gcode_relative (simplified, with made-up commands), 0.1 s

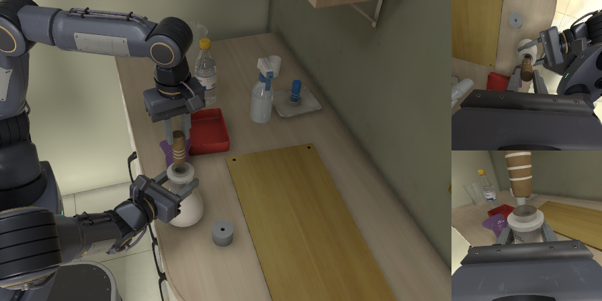R 496 16 120, 68 71 -16, 72 -69 0, 53. L 491 11 262, 0 0 -100, -95 -32 0, 26. Base. Camera 490 -688 918, 10 70 -71, 99 -13 2

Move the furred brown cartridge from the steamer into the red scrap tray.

T1 G91 G1 X0.0 Y0.0 Z0.0 A0.0 B0.0 C0.0 S43.7
T2 G91 G1 X1.2 Y6.8 Z1.3 A-0.9 B-0.3 C0.8 S0.0
